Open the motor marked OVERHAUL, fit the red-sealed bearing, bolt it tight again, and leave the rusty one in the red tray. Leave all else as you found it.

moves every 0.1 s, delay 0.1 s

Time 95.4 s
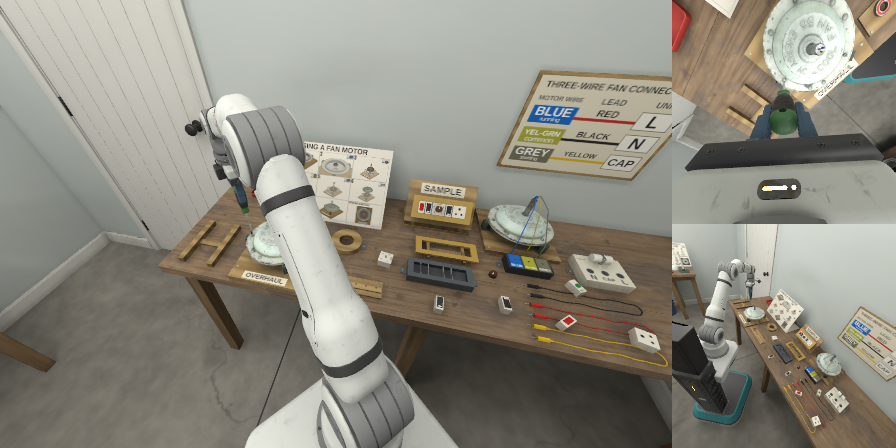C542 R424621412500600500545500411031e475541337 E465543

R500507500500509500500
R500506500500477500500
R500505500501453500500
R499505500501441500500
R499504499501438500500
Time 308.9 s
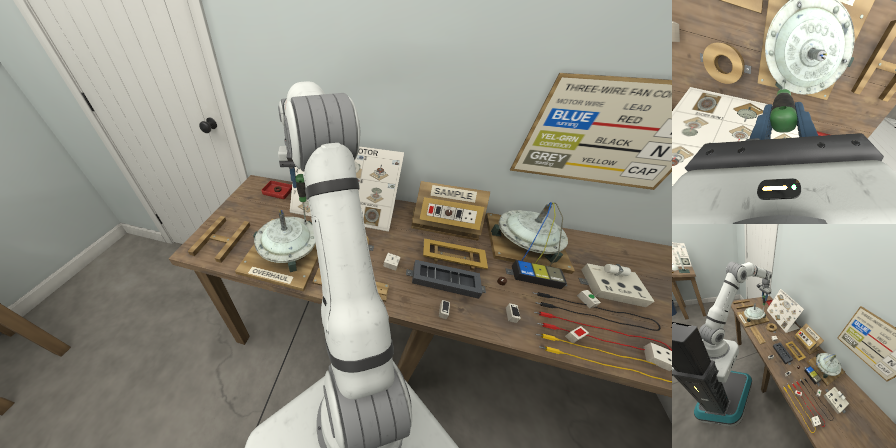C542 R469620428500600500400500493031e495538342 E465543

R501506499
R501508499
R500500500
hold
hold
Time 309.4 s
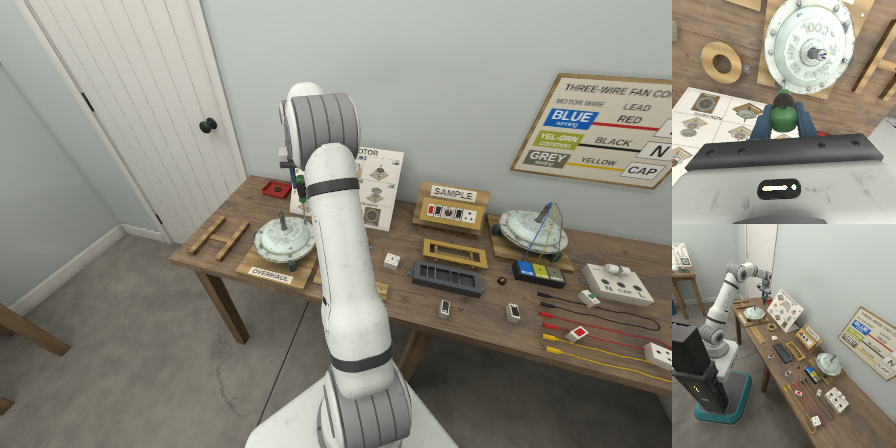C542 R469621428500600500400500493031e495538341 E465543

hold
hold
hold
R500503499499523500500
R499505499499546500500
R499506499499556500500
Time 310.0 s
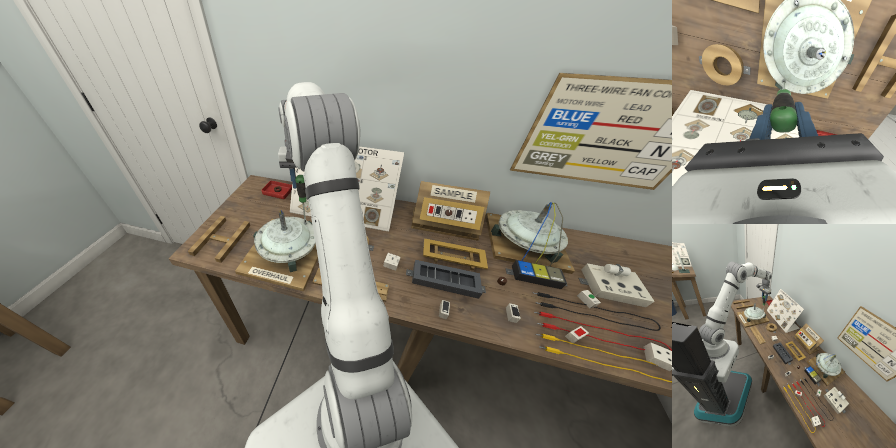C542 R469621428500600500400500505031e495538342 E465543

R499506500499557500500
R499506500499558501500
R498506501499558501500
R498506501498557501500
R498506501498557501500
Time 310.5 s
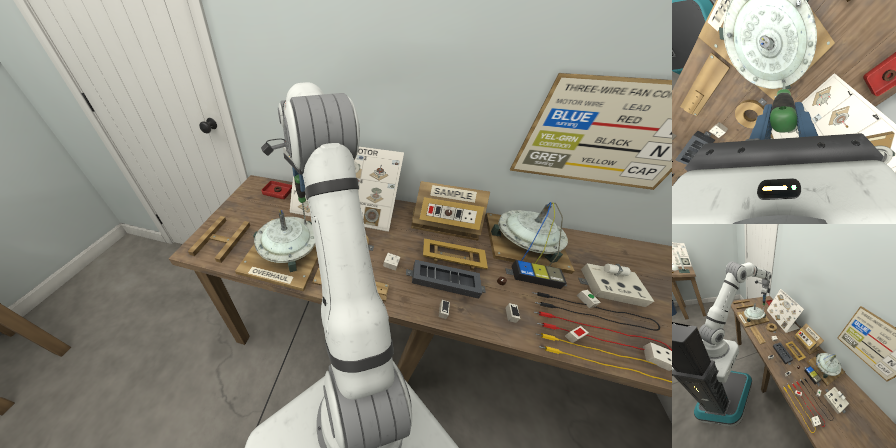C542 R468621428500600501454499589031e494538342 E465543

R499506501499558501500
R499506501499558501500
R499506501499557501500
R499506502499557502500
R500506502500558502500
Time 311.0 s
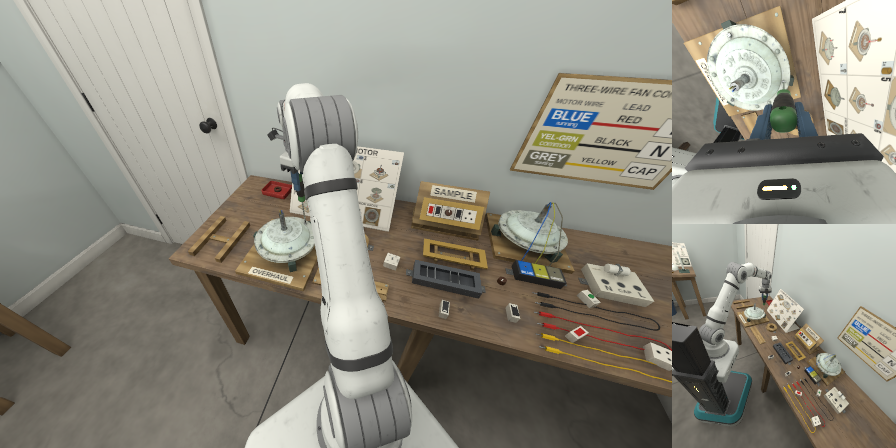C542 R468621429501600500553499585031e494539343 E465543

R500506502500558502500
R500506502500557501500
R500506502500557501500
R500506501500558501500
R501506501500558501500
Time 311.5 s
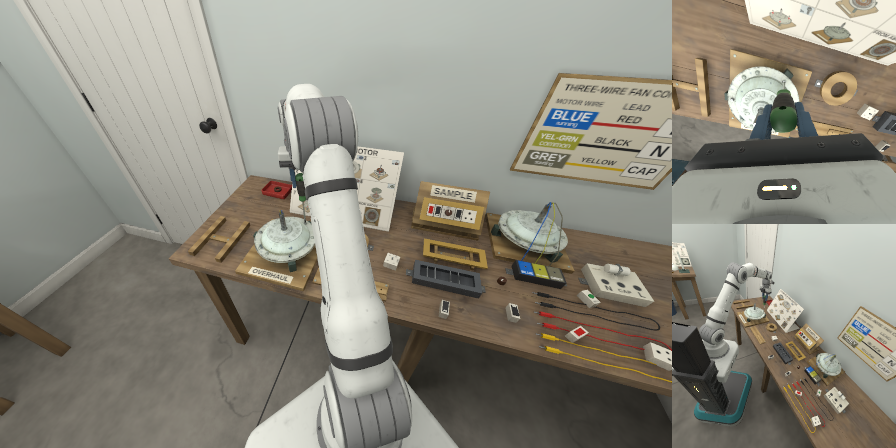C542 R469621430501600500600499496031e494539344 E465543

R501506501501557501500
R501506501501557501500
R501506500501558501500
R501506500500558501500
R500506500500558500500
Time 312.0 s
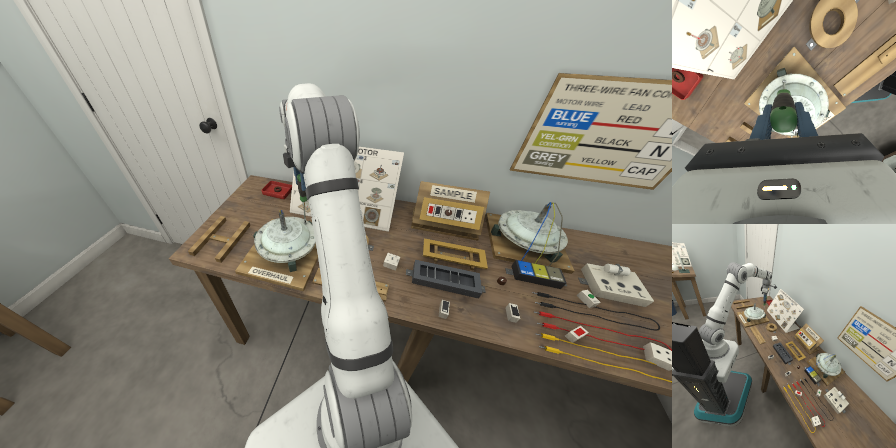C542 R469621429500600500547500412031e495539343 E465543

R500506500500558500500
R500506500500557500500
R501506499500557500500
R500506499500558500500
R500506499500554500500
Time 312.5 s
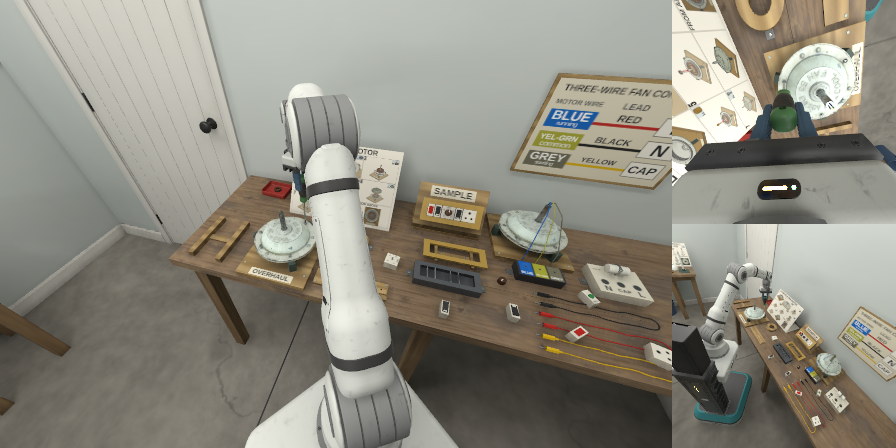C542 R469621429500600500456500410031e495538343 E465543

R500506500500534500500
R500506500500513499500
hold
hold
R501500501
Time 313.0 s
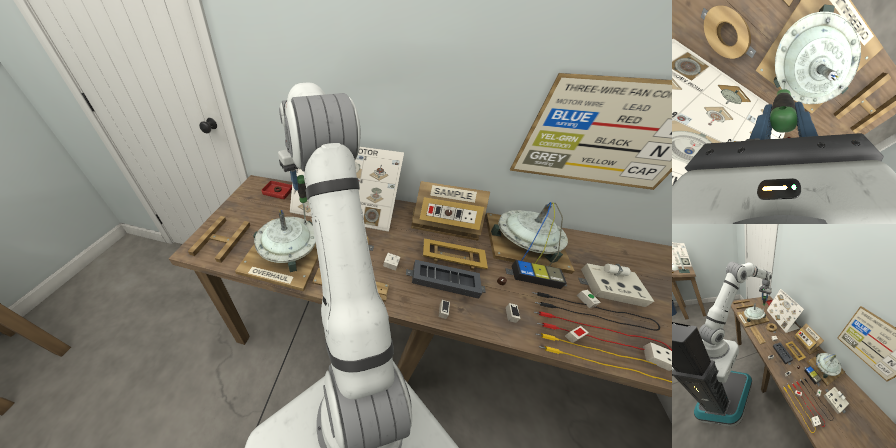C542 R469621428500600501412500452031e495538342 E465543

R500495502499496500500
R500494502500476500500
R501496501501453500500
R501499501501441499500
R500499501500439499500
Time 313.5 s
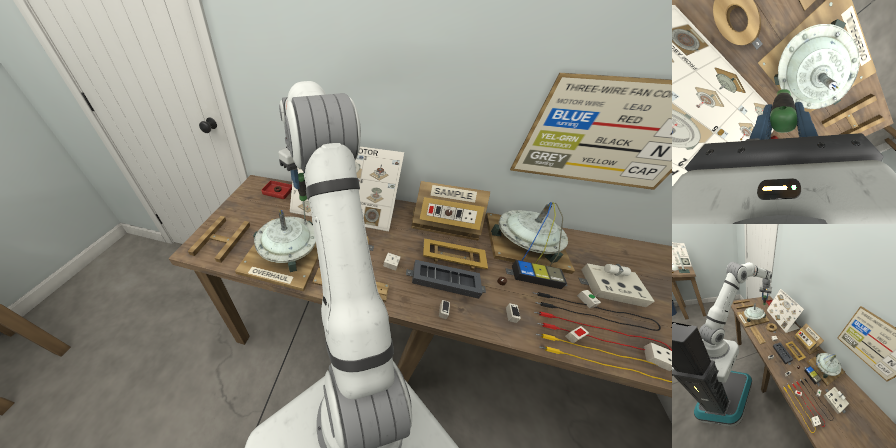C542 R470620429500600500434500425031e495538342 E465543

R499499501500439500500
R499500501500439500500
R499500501500439500500
R499500501500439500500
R499499500500439500500
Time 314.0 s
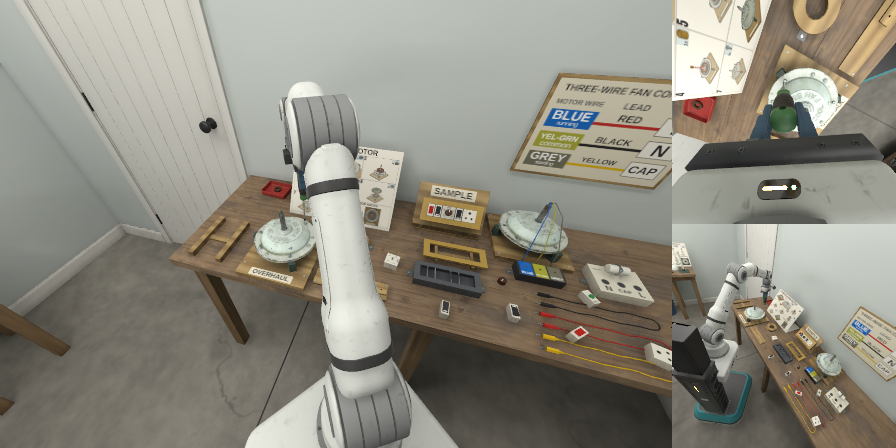C542 R469620429500600500538500408031e495538342 E465543

R499499499500439499500
R499500499501439499500
R499500499500439500500
R499499499500439500500
R499499500500439500500
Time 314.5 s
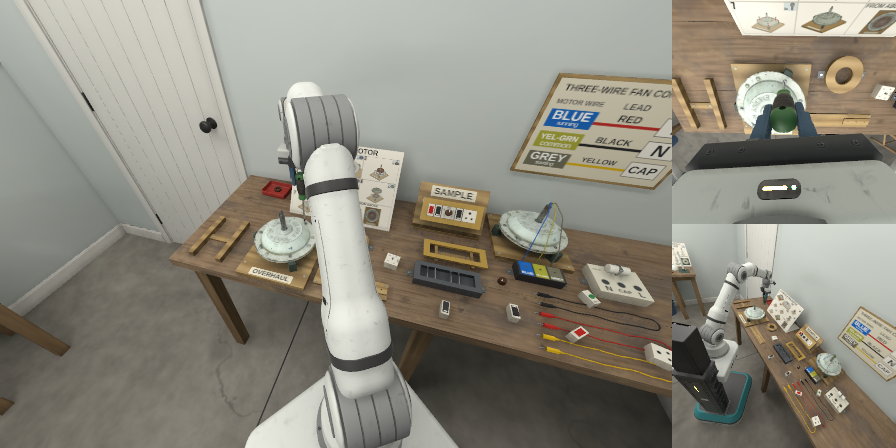C542 R469620429500600500600500494031e495538343 E465543

R499500499500439500500
R500500498501439500500
R500500498501439499500
R500499498501439499500
R500500499500439500500
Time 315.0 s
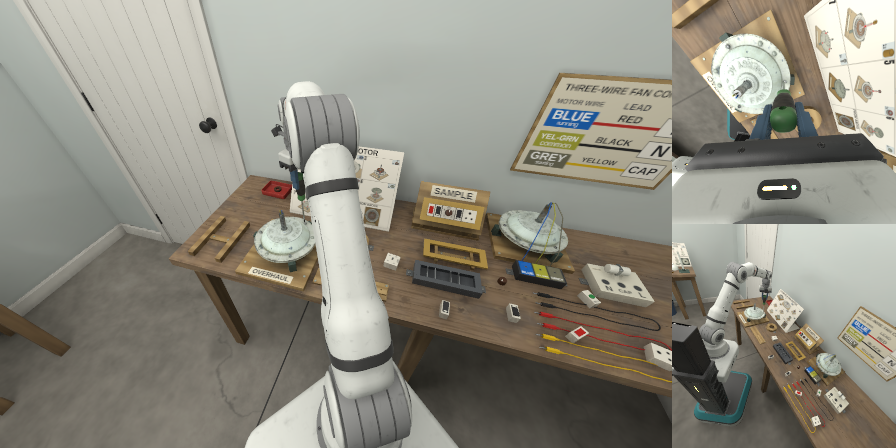C542 R468620429500600500549500587031e495538342 E465543

R501500499500439500500
R502499499500438500500
R501499499501442499500
R501499500501464500500
R500500500500487500500
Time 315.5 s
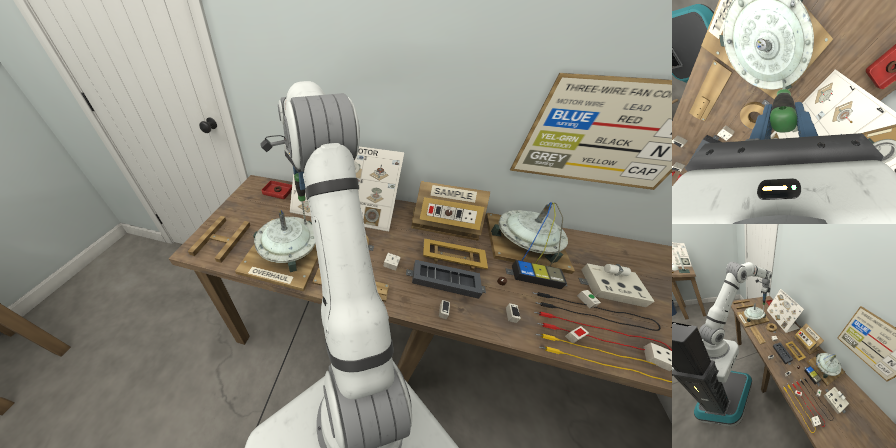C542 R469620428500600500444500583031e495538342 E465543

R500500500500498500500
hold
hold
R501500499
R501501499
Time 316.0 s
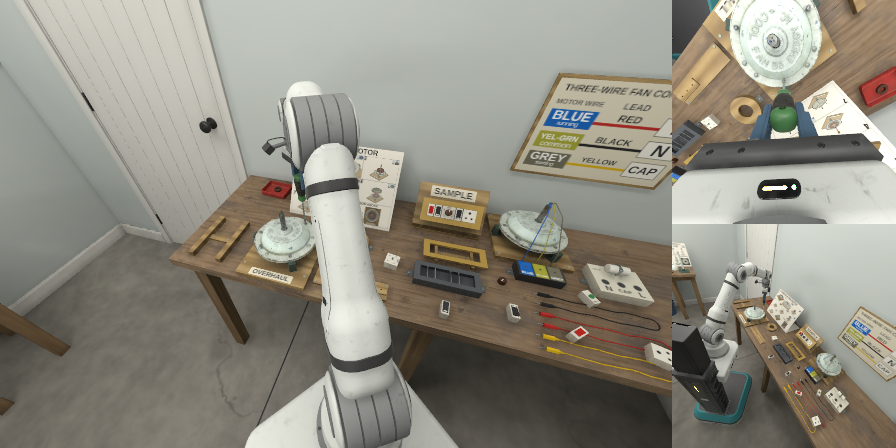C542 R469620428500600500434500575031e495538342 E465543

R500504499
R500507500500504500500
R499506500499524500500
R499505500498547500500
R499505500498559501500
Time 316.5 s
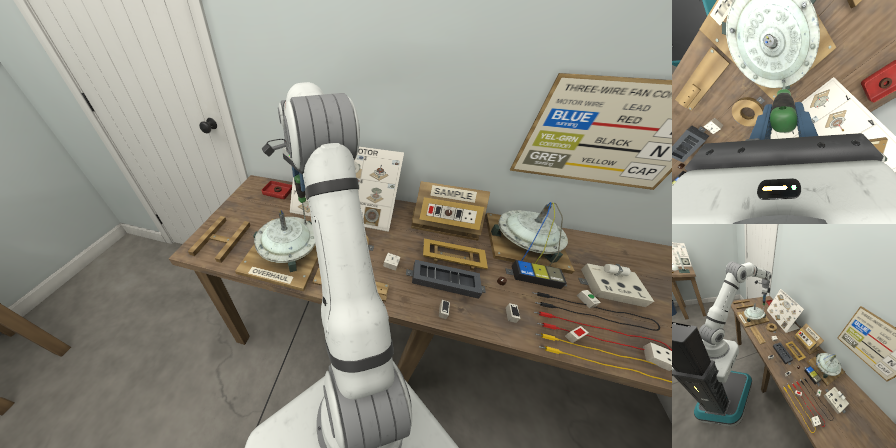C542 R469621428500600501445499584031e495538342 E465543

R499504500499561501500
R499504500499562501500
R499504501498562501500
R499504501499562501500
R500504500499562501500
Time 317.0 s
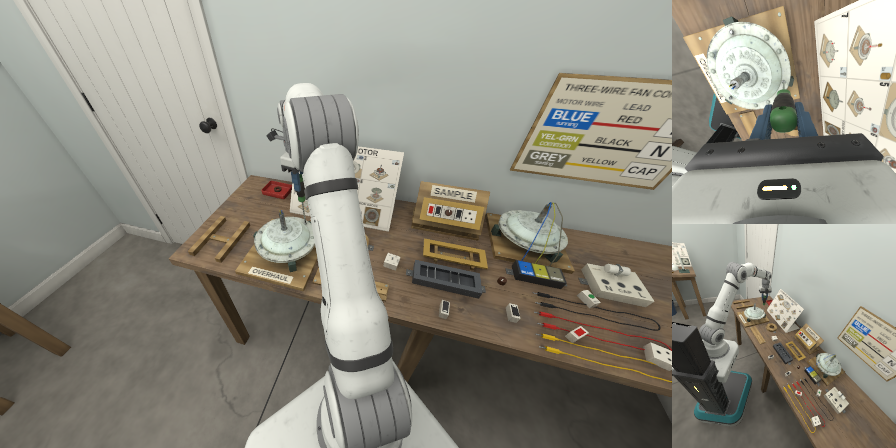C542 R468621429501600501540499592031e494538342 E465543

R500504500499562502500
R500504501499562502500
R500504501499561502500
R500504500499561501500
R500504500500562501500
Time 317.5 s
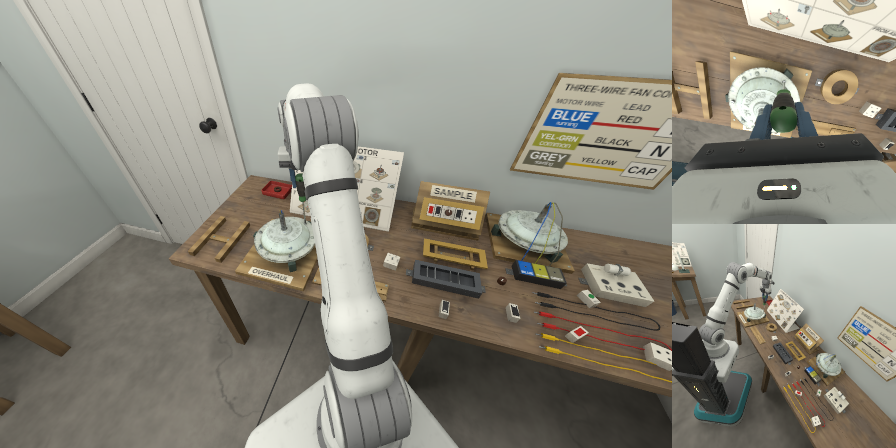C542 R469621429501600500600499493031e494539343 E465543

R500504500500562501500
R501504500500562501500
R501504500500562501500
R501504500500562501500
R500504500500562501500
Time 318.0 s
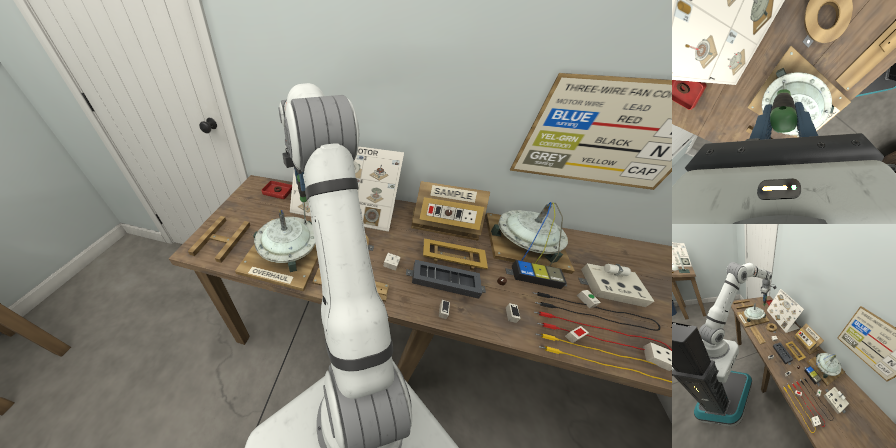C542 R469621429501600500536500407031e495539343 E465543

R500504499500562501500
R500504499500561500500
R500504499500561500500
R500504499500558500500
R500504499500537500500
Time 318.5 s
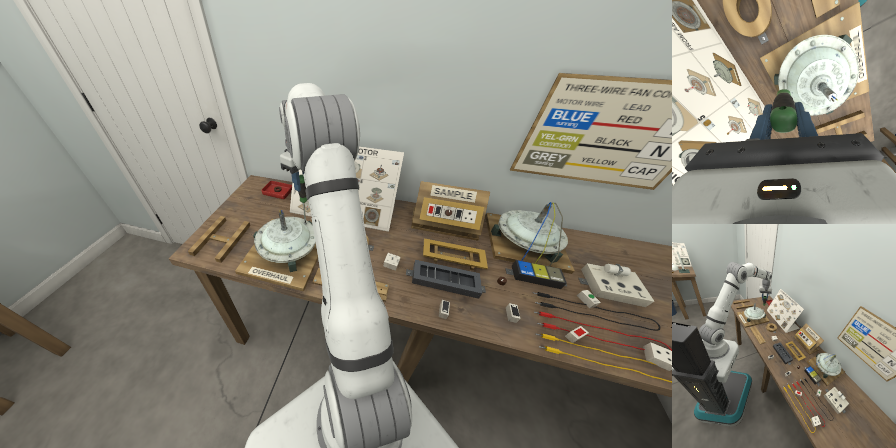C542 R469621429500600500432500426031e495538343 E465543

R500504500500514500500
hold
hold
R501499500
R501494500500496500500
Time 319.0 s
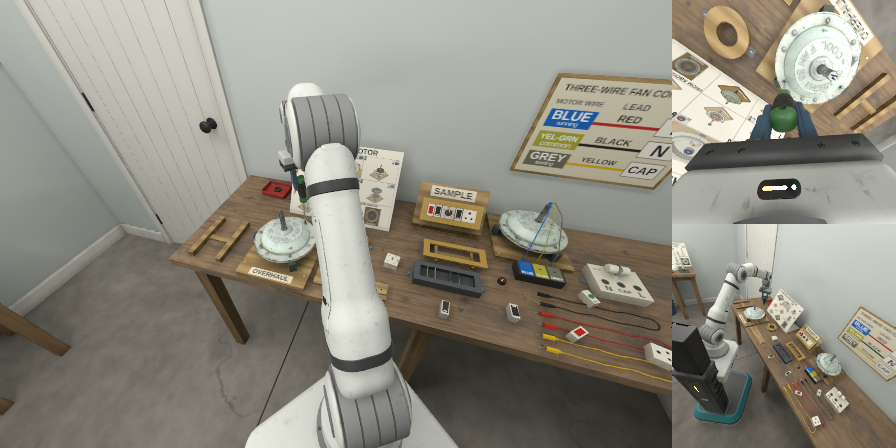C542 R469621428500600500412500452031e495538342 E465543

R501494501500476500500
R500496501500453499500
R500499501500441499500
R499500501500439500500
R500500501500439500500
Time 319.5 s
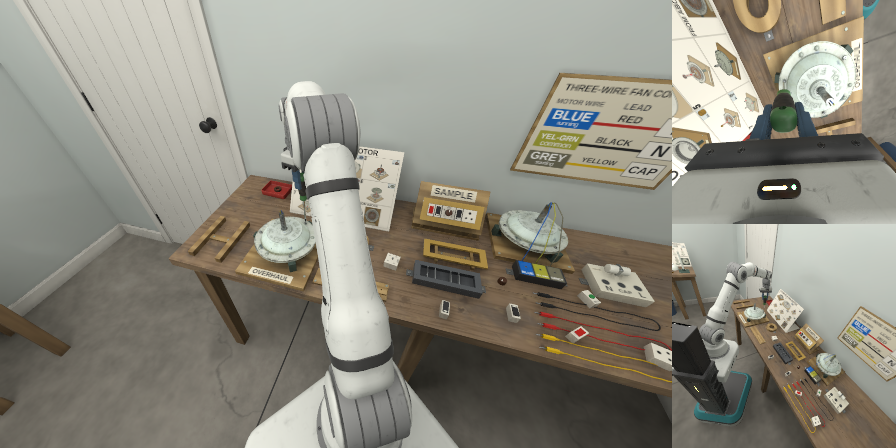C542 R470620429501600500462500407031e495538342 E465543

R500500501500439500500
R499500501500439500500
R499499500500439500500
R499499500500439500500
R499500500501439500500
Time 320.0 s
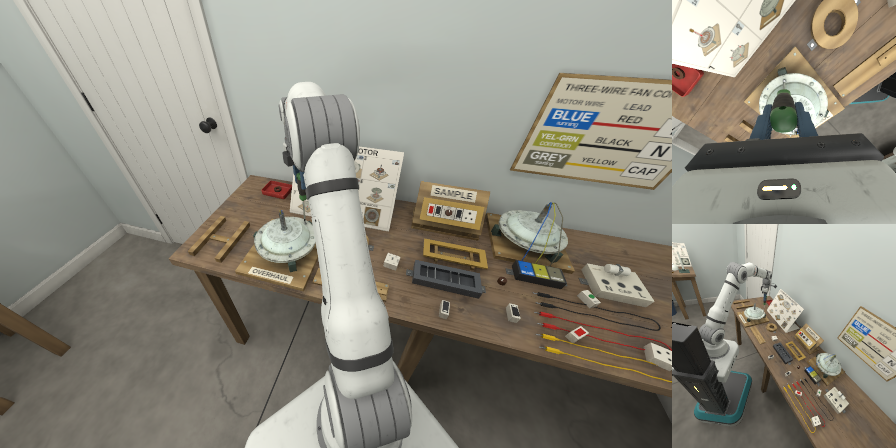C542 R469620429500600500567500426031e495538342 E465543

R499500500501439500500
R499500499500439499500
R499499499500439499500
R499500499500439500500
R499499499500439500500
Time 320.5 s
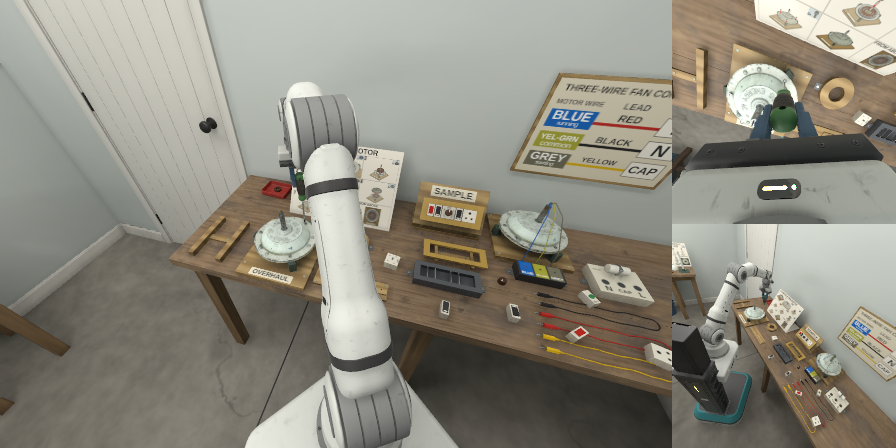C542 R469620429500600500596500528031e495538342 E465543

R500500499500439500500
R500500499501439500500
R500500498501439500500
R501499498501439499500
R501500499500439499500
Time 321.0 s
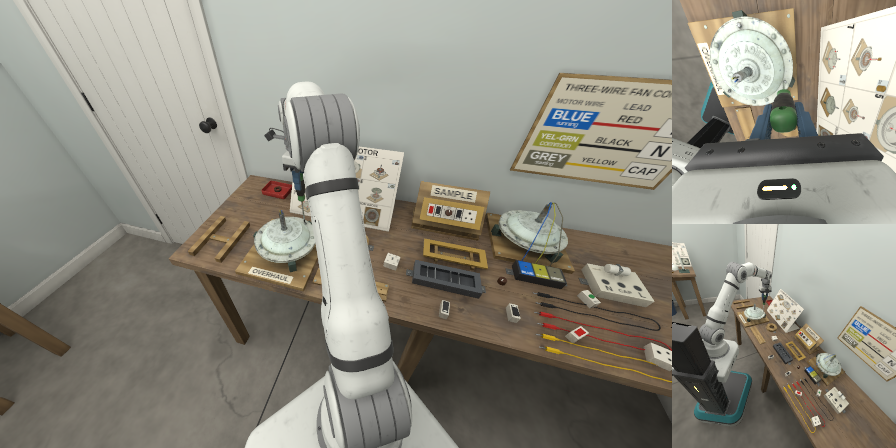C542 R468620428500600500517500599031e495538342 E465543

R501500499500438499500
R501500499500443500500
R501504499500464500500
R500508500500490500500
R499507500500522500500
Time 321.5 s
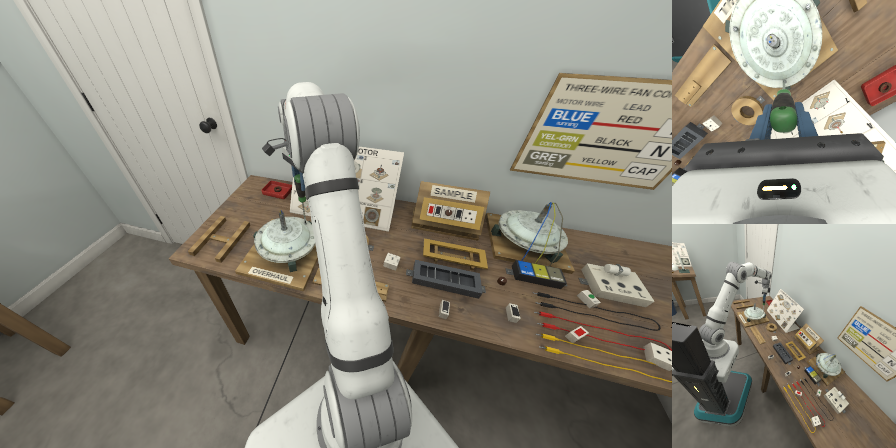C542 R469620428500600500435500576031e495538342 E465543

R499507501500548500500
R499507501500560501500
R500507502500562501500
R499507502499562500500
R499507502499562500500
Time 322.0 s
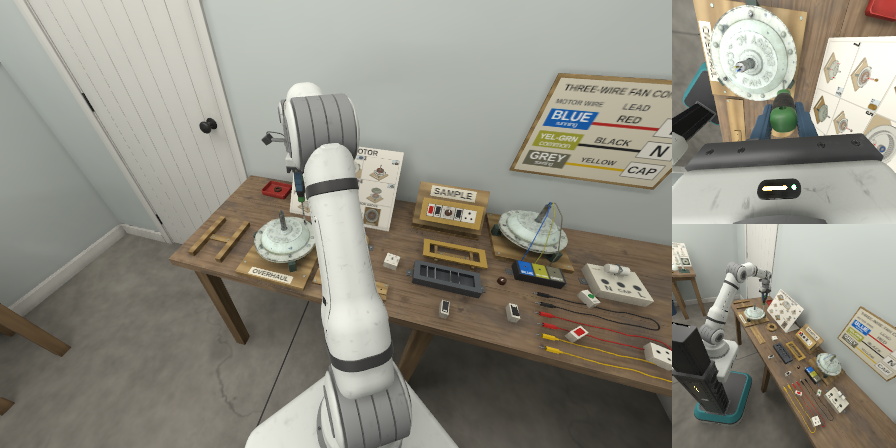C542 R468620429500600500507500600031e495538342 E465543

R500507501499563500500
R501507501500563500500
R501507501499562500500
R501507501499562500500
R501507501499563501500
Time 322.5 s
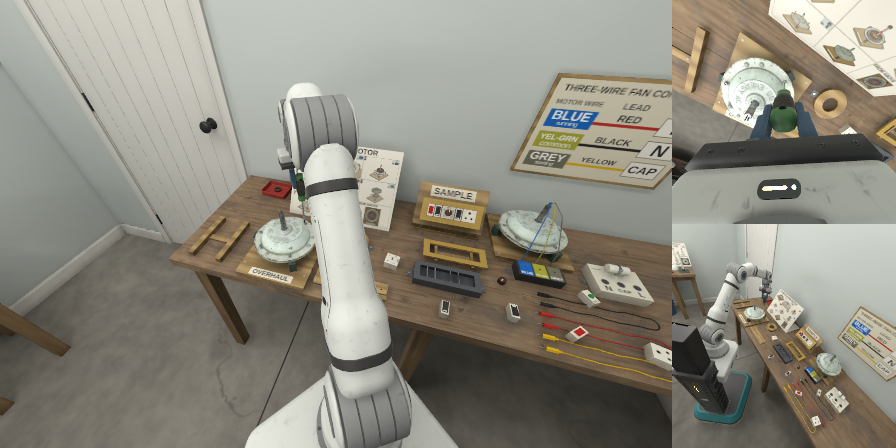C542 R468620429500600501596500527031e494538343 E465543

R501507500499563501500
R501507500499562501500
R501507500499562501500
R501507500499563501500
R501507499499563501500
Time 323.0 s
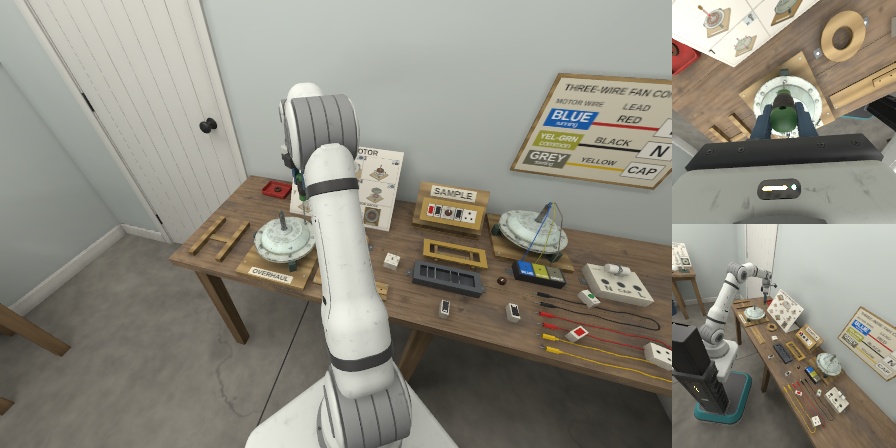C542 R469621430500600501566501424031e495538343 E465543

R500507499499562501500
R500507499499562501500
R500507499499563501500
R500507499499563501500
R499507499499562501500
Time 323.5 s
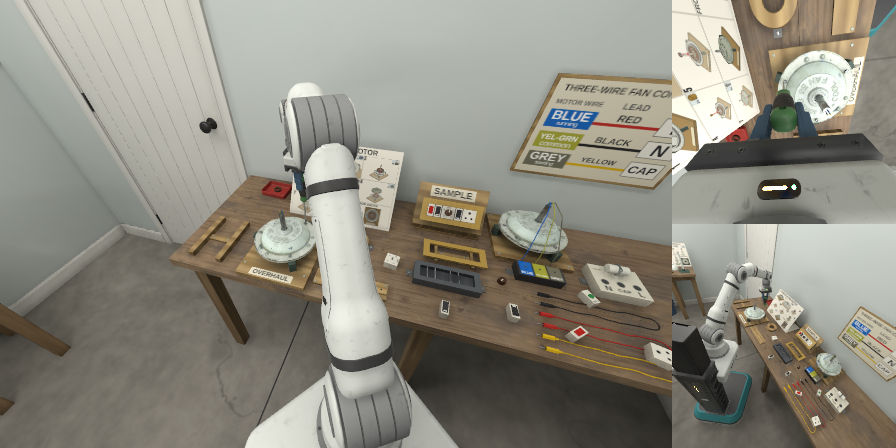C542 R470621429501600501460501408031e495538343 E465543

R499507499500558501500
R499507499500538501500
hold
hold
hold
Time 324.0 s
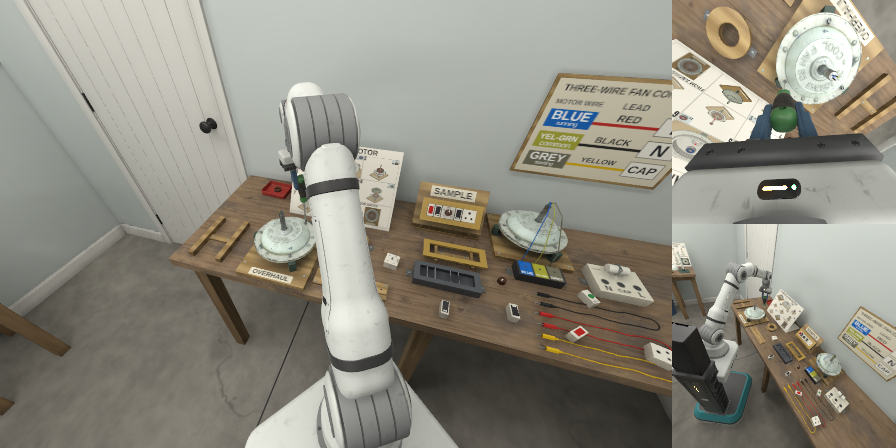C542 R470621429501600500412501452031e495538342 E465543

R499502500
R499497500500497501500
R499496501500476500500
R501497501500453500500
R500499501500442500500
R500500501500439500500
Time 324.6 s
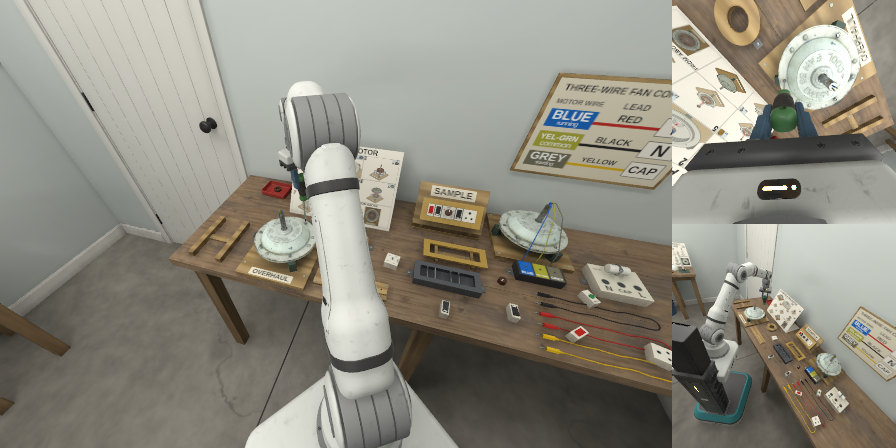C542 R469620429500600500426501433031e495538342 E465543

R500499501500439500500
R500500501500439500500
R499500501500439500500
R499500501501439499500
R499499500501439499500
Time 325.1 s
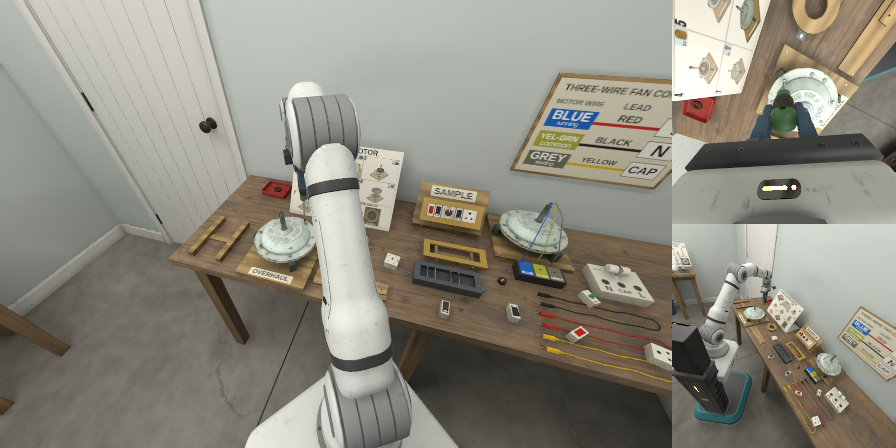C542 R469620429500600500538500408031e495538342 E465543

R499499500500439500500
R498499499500439500500
R499500499500439500500
R499500499500438499500
R500500499500439499500
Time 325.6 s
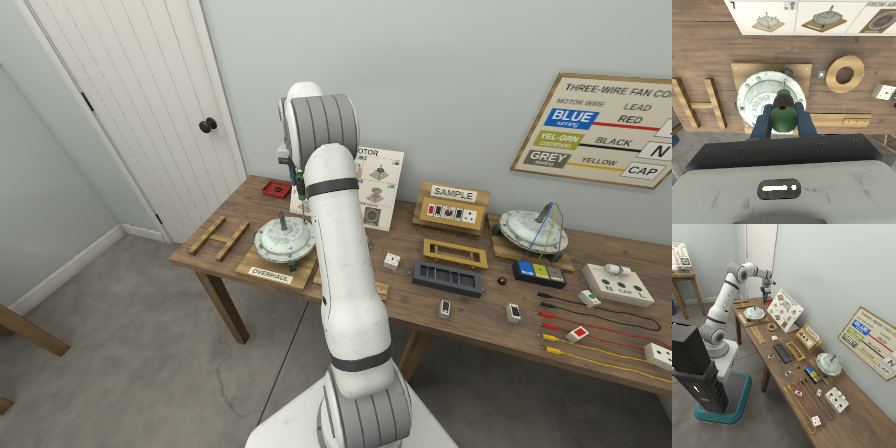C542 R469620429500600500600500494031e495538342 E465543

R499500499500439500500
R499499498500439500500
R500499499501439500500
R500500499501439500500
R501500499500439500500
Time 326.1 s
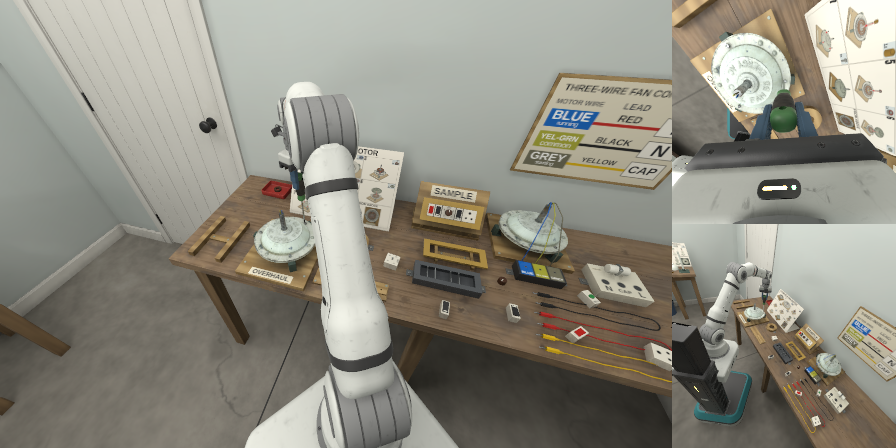C542 R468620429500600500549500587031e495538342 E465543

R501499498500439499500
R501499499501438499500
R501499499501442500500
R501500499500464500500
R501500500500487500500
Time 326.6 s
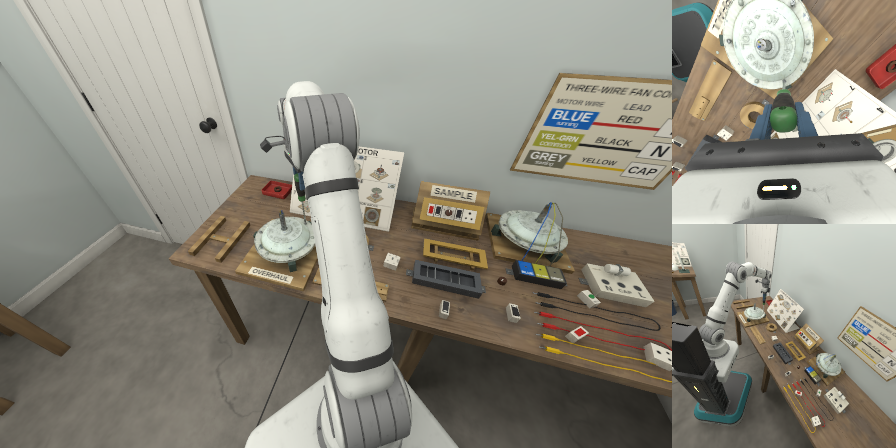C542 R469620428500600500444500583031e495538342 E465543

hold
hold
R500500500500500500500
R499502500
R499506500
R500508500500504500500
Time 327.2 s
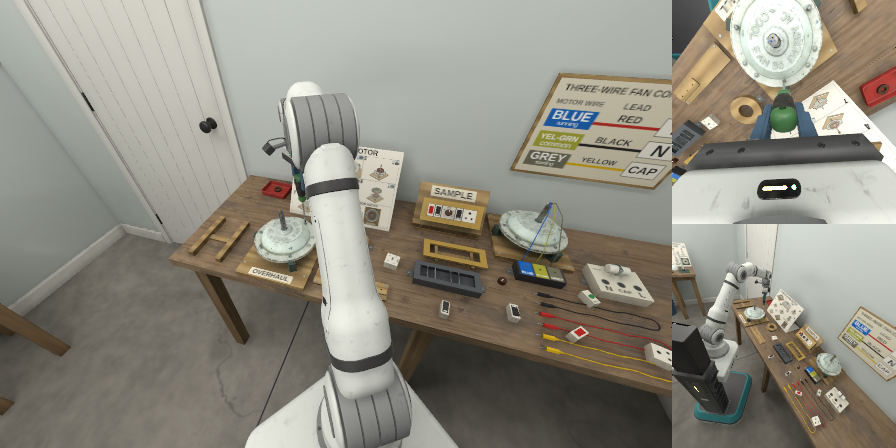C542 R469620428500600500434500575031e495538342 E465543

R500506499500525500500
R500505500499547501500
R499505501499559501500
R499505501498562501500
R499504500499562501500
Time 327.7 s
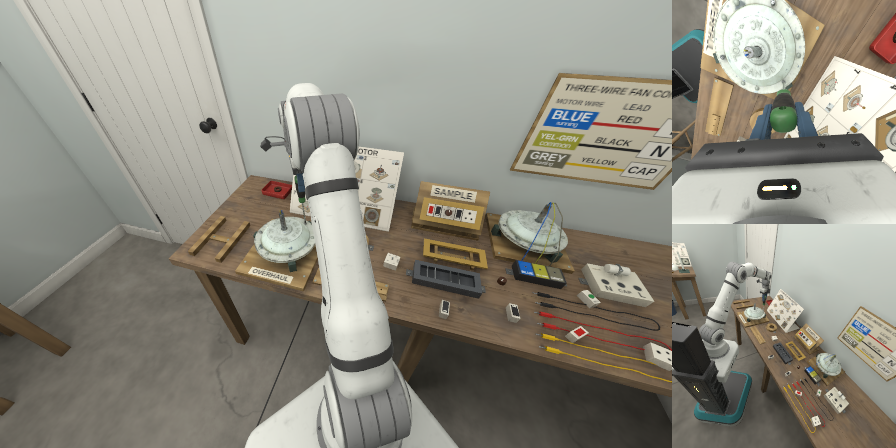C542 R469621429500600501474499597031e495538342 E465543

R499504500499561501500
R499504501499561501500
R499504501499562501500
R500504501499562502500
R500504500499562502500
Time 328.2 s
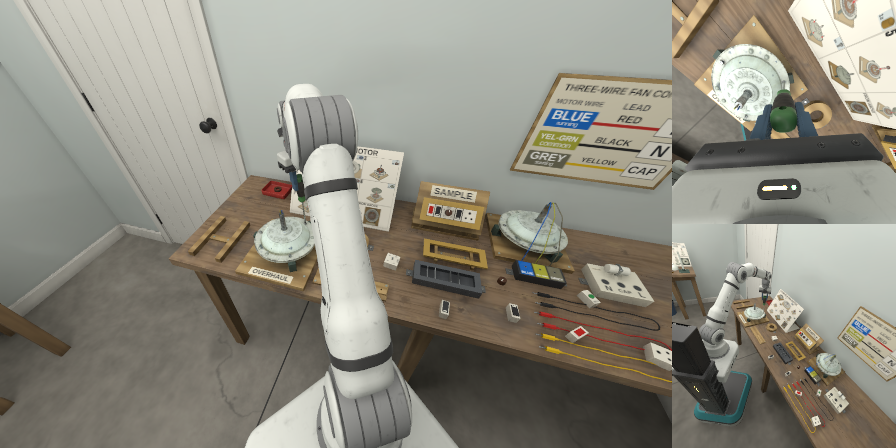C542 R468621429501600501583499556031e494539343 E465543

R500504501499562502500
R500504500499561502500
R500504500500561502500
R500504500500562502500
R500504500500562501500
